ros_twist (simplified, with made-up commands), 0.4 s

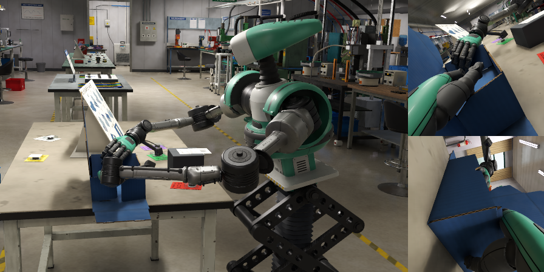R 593 -120 36, 68 27 -69, 4 92 39, 23, tips 15 31 125, 21 70 126, 5 68 123, -14 68 120, -28 77 110. L 573 85 16, -18 -46 -87, -6 89 -45, 0, tips 64 -96 80, 23 -80 105, 5 -84 111, -13 -79 106, -32 -68 91. Base. Camera 705 1524 494, -25 -95 -20, -97 25 3

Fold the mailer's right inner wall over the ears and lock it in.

right_twist: {linear: {x: -0.002, y: 0.006, z: -0.015}, angular: {x: 0.00, y: 0.00, z: 0.00}}
right_gripper: {position: 0.006}
right_thumb: {thumb_x: 0.000, thumb_y: 0.000, thumb_z: 0.000}
right_index: {index_x: 0.000, index_y: 0.000, index_z: 0.000}
right_middle: {middle_x: 0.000, middle_y: 0.000, middle_z: 0.000}
right_ring: {ring_x: 0.000, ring_y: 0.000, ring_z: 0.000}
right_little: {little_x: 0.000, little_y: 0.000, little_z: 0.000}
left_twist: {linear: {x: 0.000, y: 0.000, z: 0.000}, angular: {x: 0.00, y: 0.00, z: 0.00}}
left_gripper: {position: 0.000}
left_thumb: {thumb_x: 0.000, thumb_y: 0.000, thumb_z: 0.000}
left_index: {index_x: 0.000, index_y: 0.000, index_z: 0.000}
left_middle: {middle_x: 0.000, middle_y: 0.000, middle_z: 0.000}
left_ring: {ring_x: 0.000, ring_y: 0.000, ring_z: 0.000}
left_little: {little_x: 0.000, little_y: 0.000, little_z: 0.000}
cmd_vel: {linear: {x: 0.000, y: 0.000}, angular: {z: 0.000}}
